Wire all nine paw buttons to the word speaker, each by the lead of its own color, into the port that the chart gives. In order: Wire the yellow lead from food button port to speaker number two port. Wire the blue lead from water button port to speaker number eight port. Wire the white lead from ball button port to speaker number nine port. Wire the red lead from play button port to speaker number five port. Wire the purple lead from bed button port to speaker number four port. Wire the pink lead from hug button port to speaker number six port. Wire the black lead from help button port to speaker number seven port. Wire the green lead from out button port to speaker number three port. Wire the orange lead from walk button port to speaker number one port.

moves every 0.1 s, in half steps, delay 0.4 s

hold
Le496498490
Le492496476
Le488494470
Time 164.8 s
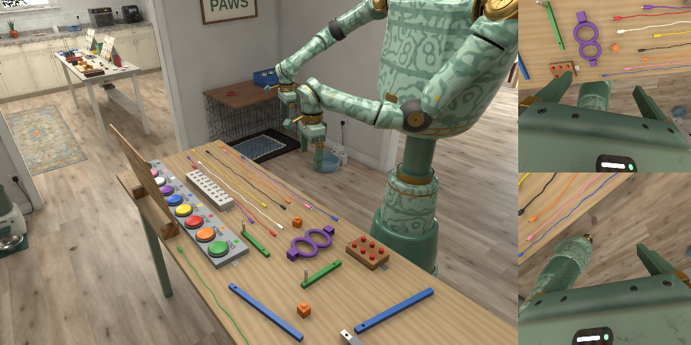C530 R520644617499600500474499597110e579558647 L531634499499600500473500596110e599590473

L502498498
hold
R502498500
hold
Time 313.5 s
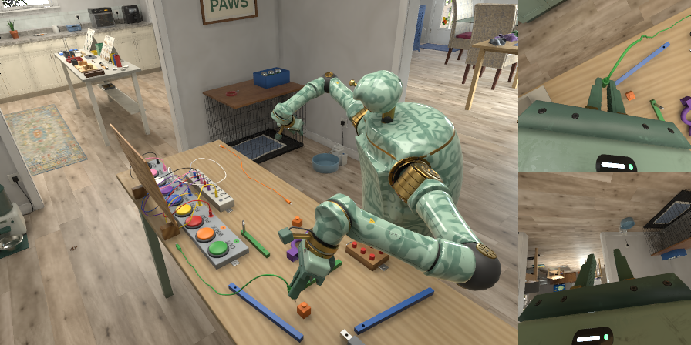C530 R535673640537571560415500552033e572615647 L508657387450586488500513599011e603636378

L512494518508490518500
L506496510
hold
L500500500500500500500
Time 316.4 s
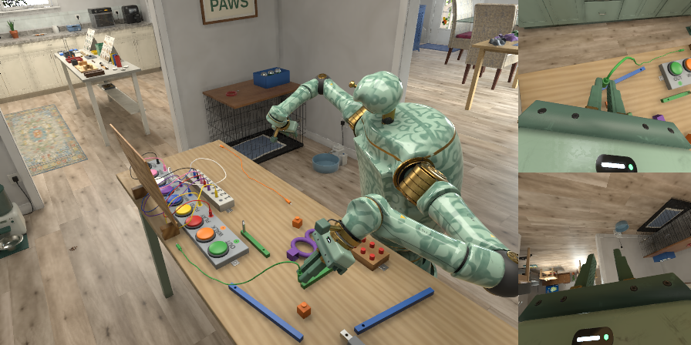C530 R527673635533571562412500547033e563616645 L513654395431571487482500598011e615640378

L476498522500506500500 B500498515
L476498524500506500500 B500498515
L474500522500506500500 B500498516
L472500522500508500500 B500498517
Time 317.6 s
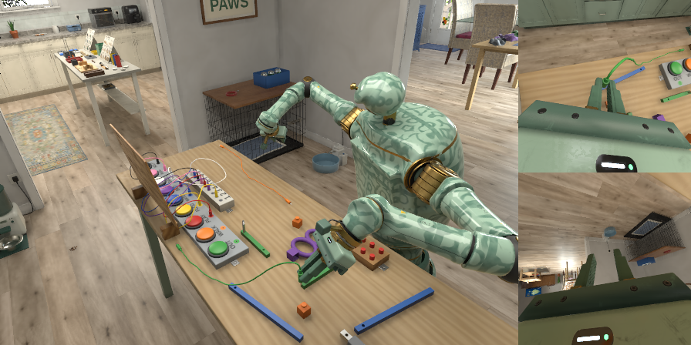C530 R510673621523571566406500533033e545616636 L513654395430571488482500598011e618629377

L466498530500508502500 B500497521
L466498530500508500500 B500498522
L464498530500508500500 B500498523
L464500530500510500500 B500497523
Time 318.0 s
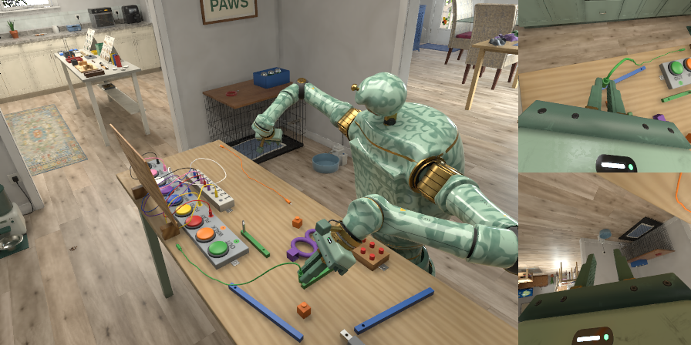C530 R504673615519571568404500527033e538616632 L513654395431571488482500598011e619624378

L464498532500510502500 B500497523
L462498534500510502500 B501498523
L462498532500510500500 B501498524
L462500532500510500500 B500497524
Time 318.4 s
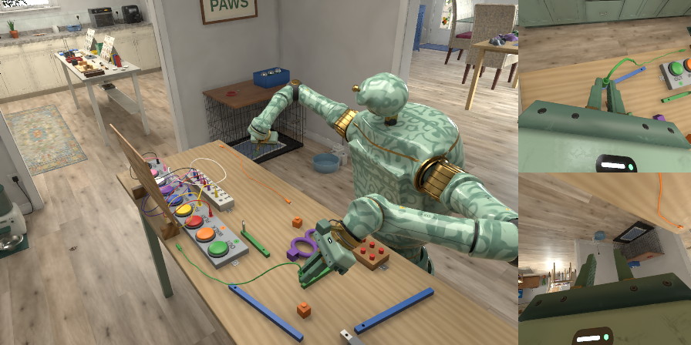C530 R498673607514571569402500521033e530616627 L513654395431571487482500598011e620621380

L462498534500510502500e460486508 B500497524
L460498536500510502500e458482510 B500497524
L460498534502510500500e460488508 B500497525
L462498534500510500500e458494508 B500497525
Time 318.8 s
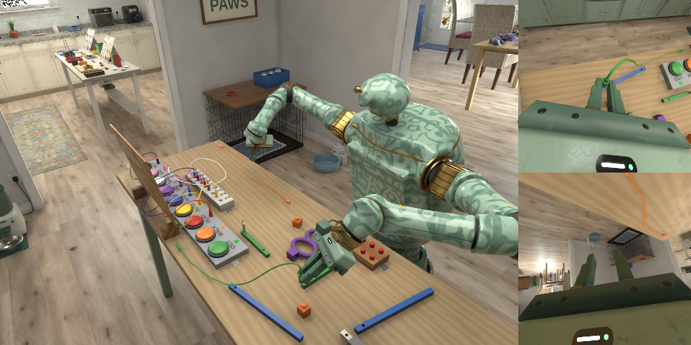C530 R491673599509571570401500514033e522616620 L513654394431571487482500598011e621618381

L462498534500510502500e460494508 B500497525
L460498534500510502500 B500498525
L460498534500510500500 B500498525
L460500534500510500500 B500497525
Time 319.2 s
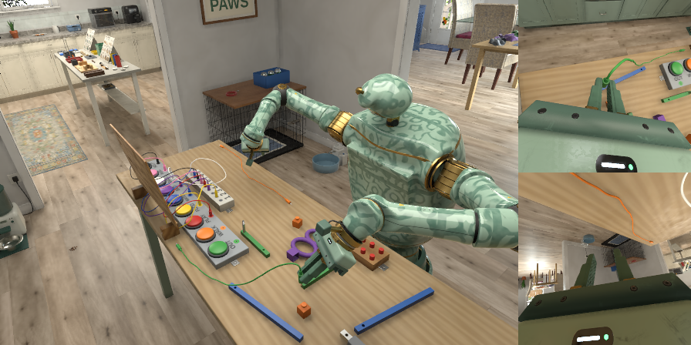C530 R485673590504571570400500506033e515616614 L513654395431571488482500598011e622615384

L460498536500510500500 B500497525
L460498536500510500500 B500497525
L460500534500508502500 B500497525
L460498534500510502500 B500497525
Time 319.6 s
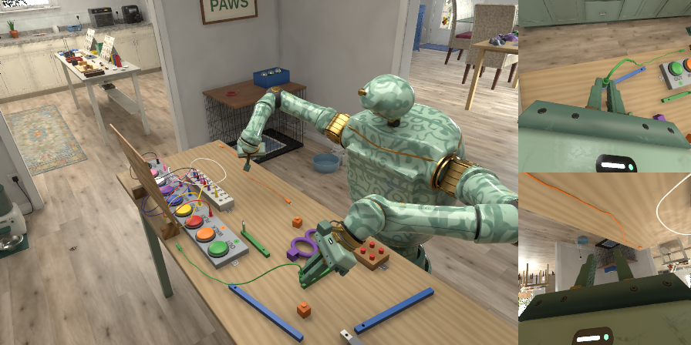C530 R480673578498571570400500497033e506616604 L514654394431571488482500598011e623614387

L460498534500510500500 B500497525
L460498534500510500500 B500497525
L460498534500510502500e462496512 B500498525
L462498534500510502500 B500498525
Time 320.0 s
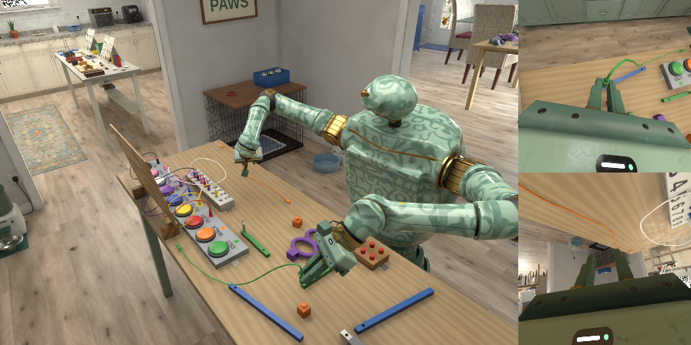C530 R476673570493571570400500491033e501616598 L514654395431571487482500598011e623614389

L462498534500510500500 B500497524
L460498534500510500500 B500497524
L460498534500508502500 B500497524
L464498530500508502500 B500497523
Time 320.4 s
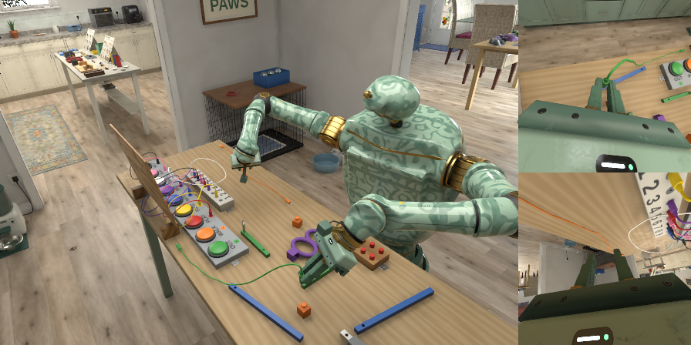C530 R472673559488571569401500483033e495616589 L514654394431571487482500598011e624614393

L464498532500510500500 B500498523
L462498532500510500500 B500498523
L464498530500508500500 B500497523
L464498530500508502500e468496514 B500497522
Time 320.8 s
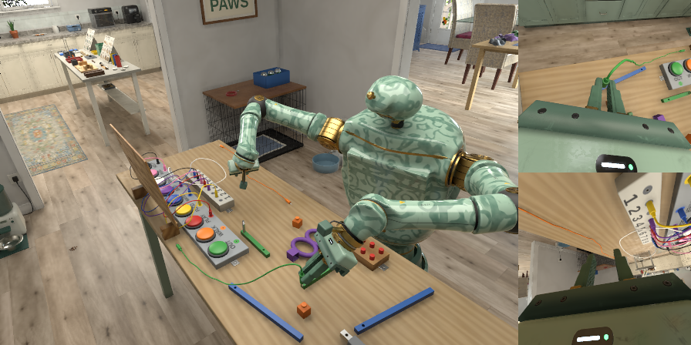C530 R469673549483571568403500476033e490616580 L514654395431571487481499598011e624614396

L464498532500508502500e466498514 B500498522
L466498530498508500500 B501498521
L468498528500508500500 B501497521
L466498528500508500500 B500498521
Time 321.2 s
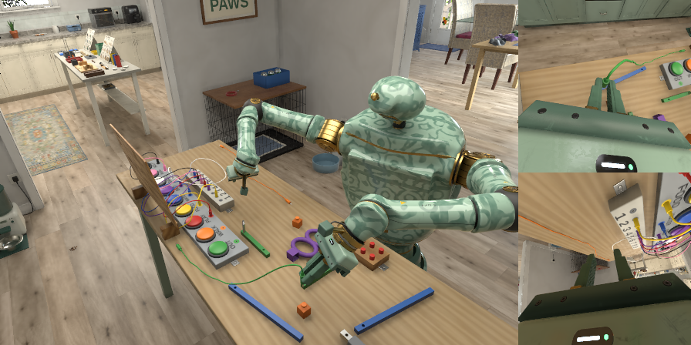C530 R467673537477571567405500468033e485616569 L514654394431571487481499598011e625615401

L468498528500508502500 B500498520
L470498528500508502500 B500498519
L468500526500508500500 B500498519
L470498526500508500500 B500498519
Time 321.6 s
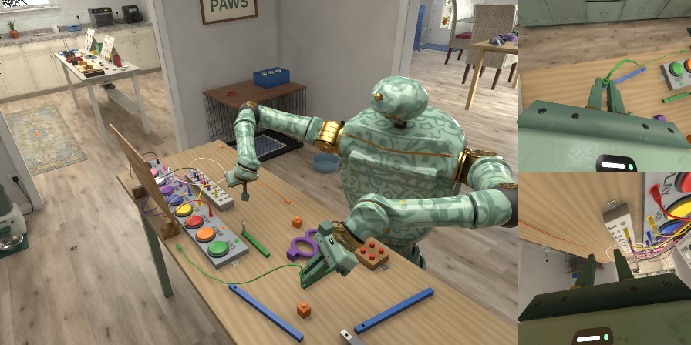C530 R466673528473571565407500462033e482616561 L514654394431571487481499598011e625616404

L472496526500508502500 B500498518
L472498524498506502500 B500498517
L474500522498506500500 B500498516
L474498522500506500500 B500498516
